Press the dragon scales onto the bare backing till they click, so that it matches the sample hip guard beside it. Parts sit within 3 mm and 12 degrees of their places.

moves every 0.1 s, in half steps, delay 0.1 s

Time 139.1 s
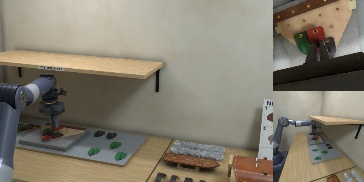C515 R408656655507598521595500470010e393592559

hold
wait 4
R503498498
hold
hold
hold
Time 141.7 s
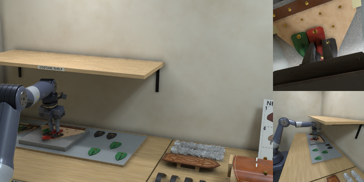C515 R408660655507598521596500470021e393593560

R504492512507500499500
R509492524510500497500
R513496536516502495500
R513502536516502495500
R511506530513500494500
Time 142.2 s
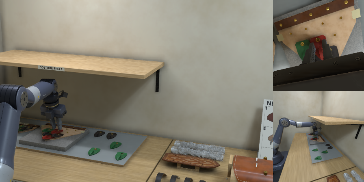C515 R410659663510595531595500470021e393593561

R506508518509500498500
R502512506504500499500
R500516500
R499520498
R500530497
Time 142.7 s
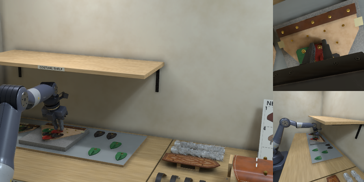C515 R411661665511593536595500470021e393594562

R500538497
R500544497
hold
hold
R500516500
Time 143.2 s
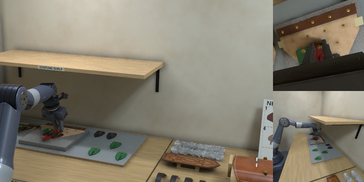C515 R411661665512592538595500470021e393593561

R502494499
R500482497
R503472495
R515472480500498500500
R533476464
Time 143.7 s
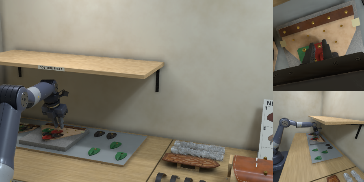C515 R412658665511593535595500470021e393594561

R554478442497496500500
R570484424497494500500
R579492413
R582498410499498498500
R582504410497498500500
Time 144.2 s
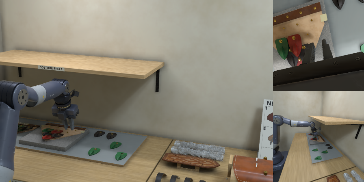C515 R431654644510593534596499474021e398586545

R582508410
R580514411498502501500
R578518415
R568520428498502501500
R552522444498504501500
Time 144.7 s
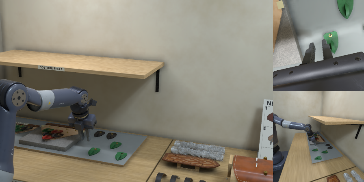C515 R451657623509594533596500473021e400583535

R528522468
R512520486
R503512495
hold
hold
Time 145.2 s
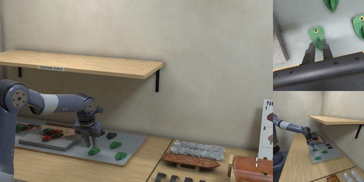C515 R457662617509594533596500472021e402583533

hold
hold
R498500501
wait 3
R500508500
R500516500
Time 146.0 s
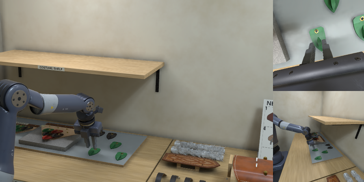C515 R457662617509594533596500472021e402583533

R500522500
R499522498500502500500
R500518497
R502510499
R500506500
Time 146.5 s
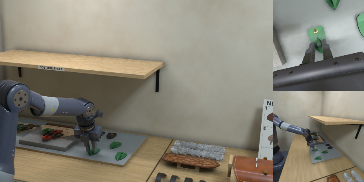C515 R457667617510594533596500471021e403584535

R500504500
hold
hold
R500504500500500500479
hold
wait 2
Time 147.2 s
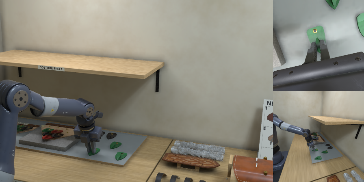C515 R457668617510594533596500471011e403584535

R500498500
R498486501
R486472511500498500500
R468466528499496498500
R444466552499496498500
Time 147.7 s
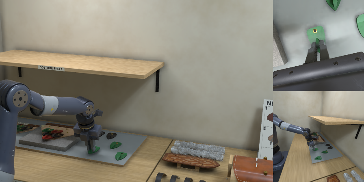C515 R455665618510594533596500472010e402583534

R417466578497496500500
R397472596491498502500
R390478602485502507500
R401486594482504509500
R420492573482504509500
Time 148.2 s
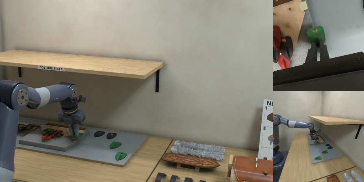C515 R432657640508596525596499473010e399587546

R444496552485504507500
R473500524492504503500
R492500506
R500500500
hold
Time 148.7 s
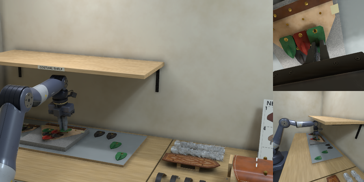C515 R419656652505599514595500470010e398594561

hold
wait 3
R502498496
hold
hold
hold
